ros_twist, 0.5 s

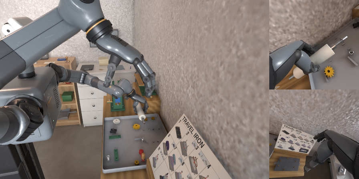R 414 -330 589, 0 0 -100, 91 -42 0, 96, tips 17 -13 122, 29 106 123, 6 107 125, -18 107 121. L 595 192 142, 0 -1 -100, -100 8 -1, 37, tips 17 -19 124, 26 -73 125, 6 -73 125, -15 -74 121. Base. Camera 339 -730 775, 20 88 -44, 97 -22 1

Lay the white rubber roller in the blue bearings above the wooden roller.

right_twist: {linear: {x: 0.000, y: 0.000, z: 0.000}, angular: {x: 0.00, y: 0.00, z: 0.00}}
right_gripper: {position: 0.096}
right_thumb: {thumb_x: 0.000, thumb_y: 0.000, thumb_z: 0.000}
right_index: {index_x: 0.000, index_y: 0.000, index_z: 0.000}
right_middle: {middle_x: 0.000, middle_y: 0.000, middle_z: 0.000}
right_ring: {ring_x: 0.000, ring_y: 0.000, ring_z: 0.000}
left_twist: {linear: {x: -0.065, y: 0.214, z: 0.089}, angular: {x: 0.00, y: 0.00, z: 0.00}}
left_gripper: {position: 0.022}
left_thumb: {thumb_x: -0.002, thumb_y: 0.005, thumb_z: 0.001}
left_index: {index_x: 0.000, index_y: -0.002, index_z: 0.001}
left_middle: {middle_x: 0.000, middle_y: -0.002, middle_z: 0.000}
left_ring: {ring_x: 0.000, ring_y: 0.000, ring_z: 0.000}
cmd_vel: {linear: {x: 0.000, y: 0.000}, angular: {z: 0.000}}
